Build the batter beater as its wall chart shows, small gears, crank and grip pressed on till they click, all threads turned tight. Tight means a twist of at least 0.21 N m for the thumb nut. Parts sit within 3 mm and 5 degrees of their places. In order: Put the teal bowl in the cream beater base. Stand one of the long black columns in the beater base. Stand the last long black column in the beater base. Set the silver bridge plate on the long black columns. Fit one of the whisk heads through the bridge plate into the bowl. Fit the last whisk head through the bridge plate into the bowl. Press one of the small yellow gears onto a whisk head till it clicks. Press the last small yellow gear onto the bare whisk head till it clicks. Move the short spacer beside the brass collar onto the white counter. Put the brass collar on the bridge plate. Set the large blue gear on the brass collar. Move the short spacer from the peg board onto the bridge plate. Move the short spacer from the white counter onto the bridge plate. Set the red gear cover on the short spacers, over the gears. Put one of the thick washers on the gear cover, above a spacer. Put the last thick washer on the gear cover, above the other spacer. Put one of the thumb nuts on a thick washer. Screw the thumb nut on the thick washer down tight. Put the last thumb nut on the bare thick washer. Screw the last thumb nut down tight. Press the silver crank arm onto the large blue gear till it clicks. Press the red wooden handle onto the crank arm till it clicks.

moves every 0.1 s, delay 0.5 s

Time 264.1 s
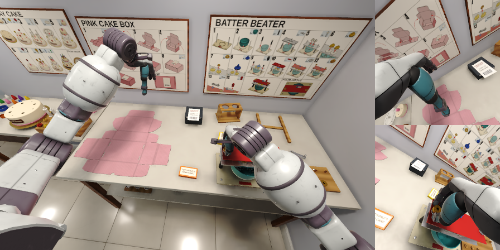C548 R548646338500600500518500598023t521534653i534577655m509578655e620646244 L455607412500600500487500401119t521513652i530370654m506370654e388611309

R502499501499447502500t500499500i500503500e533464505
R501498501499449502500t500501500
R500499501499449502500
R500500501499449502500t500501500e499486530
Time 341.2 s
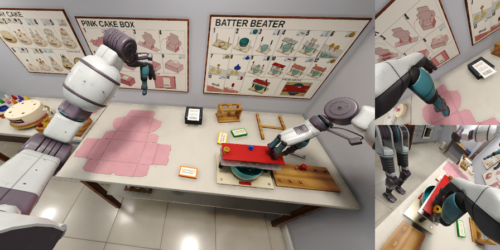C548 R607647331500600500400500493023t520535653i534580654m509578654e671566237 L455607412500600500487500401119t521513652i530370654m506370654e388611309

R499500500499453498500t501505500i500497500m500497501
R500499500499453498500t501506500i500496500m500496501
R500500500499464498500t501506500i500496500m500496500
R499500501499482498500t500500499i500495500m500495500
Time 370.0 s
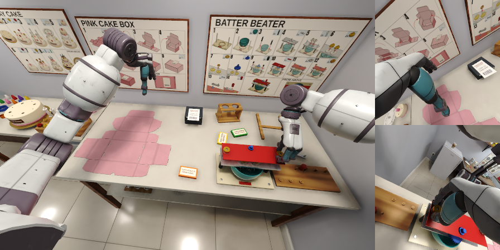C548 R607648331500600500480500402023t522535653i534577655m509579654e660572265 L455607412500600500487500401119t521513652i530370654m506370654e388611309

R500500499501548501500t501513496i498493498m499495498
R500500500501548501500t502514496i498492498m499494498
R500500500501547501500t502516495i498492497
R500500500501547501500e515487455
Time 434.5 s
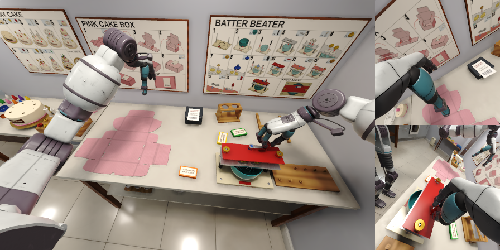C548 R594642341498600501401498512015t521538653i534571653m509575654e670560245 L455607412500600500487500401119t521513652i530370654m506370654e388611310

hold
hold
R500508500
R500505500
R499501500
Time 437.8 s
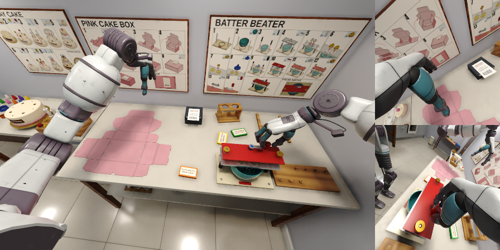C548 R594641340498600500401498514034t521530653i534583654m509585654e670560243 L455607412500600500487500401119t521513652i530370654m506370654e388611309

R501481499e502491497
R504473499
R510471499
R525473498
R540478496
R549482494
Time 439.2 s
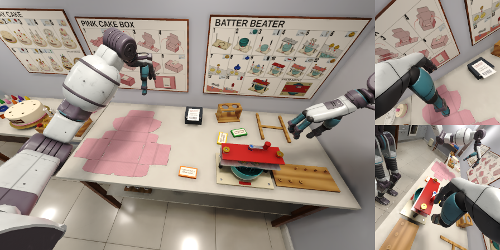C548 R622619336498600501401498514034t522531653i534584655m509585654e673553228 L454607412500600500487500401119t521513652i530370654m506370654e388611309

hold
hold
hold
R500500500
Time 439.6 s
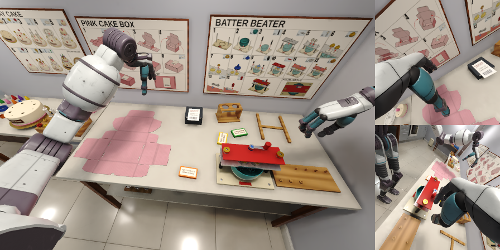C548 R628617335498600501401498514034t522531653i534584655m509585654e674552226 L455607411500600500487500401119t521513652i530370654m506370654e388611309

hold
hold
hold
hold
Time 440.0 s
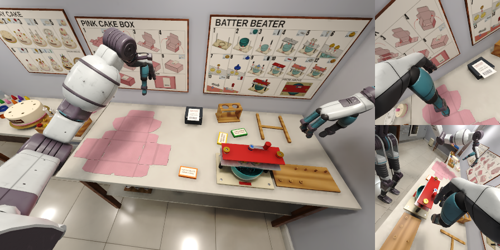C548 R628617335498600500401498514034t522531653i534584655m509585654e674552226 L455607411500600500487500401119t521513652i530370654m506370654e388611309

hold
hold
hold
hold
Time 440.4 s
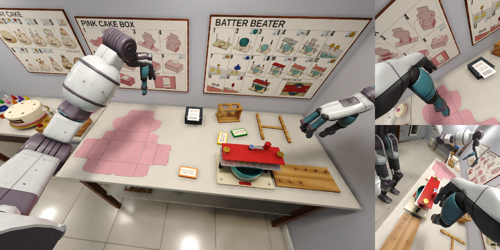C548 R628617335498600500401498514034t522531653i534584655m509585654e674552226 L455607411500600500487500401119t521513652i530370654m506370654e388611309

hold
hold
hold
hold
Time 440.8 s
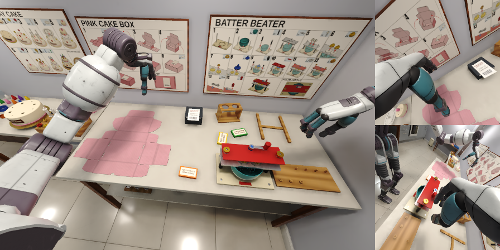C548 R628617335498600500401498514034t522531653i534584655m509585654e674552226 L455607411500600500487500401119t521513652i530370654m506370654e388611309

done
